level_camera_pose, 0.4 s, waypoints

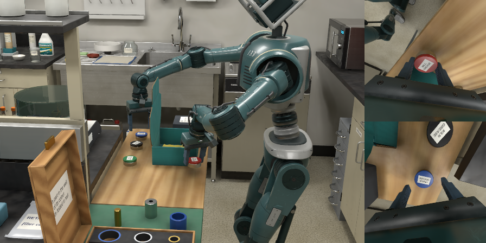R -180 705 1960, -1 100 -1, -91 -1 -41, 78. L 47 713 1619, -11 96 24, -91 0 -41, 52. Base. Camera 760, 0 33 94, 100 -1 0
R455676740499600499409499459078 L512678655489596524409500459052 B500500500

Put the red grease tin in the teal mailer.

L509672654488596523412500452040
